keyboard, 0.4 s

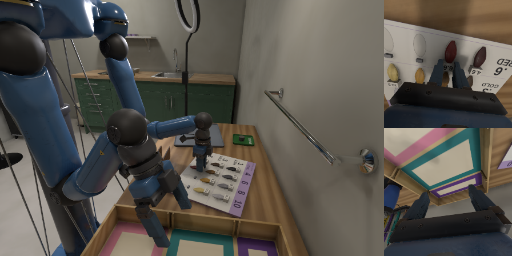R -31 351 309, 41 89 -18, 40 0 92, 94. L 53 511 744, 0 100 0, 42 0 91, 25. Base. Camera 540, 1 39 92, 100 -2 0

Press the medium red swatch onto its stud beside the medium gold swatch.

L> z13
